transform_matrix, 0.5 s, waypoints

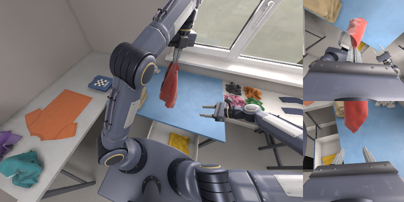R 442 -198 976, 17 76 -63, 98 -21 0, 58. L 493 48 1256, -12 0 -99, 40 -92 -5, 2. Base. Camera 40 21 1555, 53 18 -83, 32 -95 0
right matrix: 0.133 0.977 0.167 0.442 0.615 -0.213 0.759 -0.198 0.777 0.002 -0.629 0.976; gripper: 0.058
left matrix: 0.911 0.395 -0.116 0.493 0.398 -0.917 0.004 0.048 -0.104 -0.050 -0.993 1.256; gripper: 0.002
base: 0.000 0.000 0.000

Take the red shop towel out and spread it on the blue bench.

right matrix: 0.142 0.970 0.197 0.437 0.560 -0.242 0.792 -0.188 0.816 -0.002 -0.578 0.979
left matrix: 0.843 0.529 -0.097 0.498 0.527 -0.849 -0.042 0.047 -0.105 -0.016 -0.994 1.254; gripper: 0.000
base: -0.001 0.000 0.000
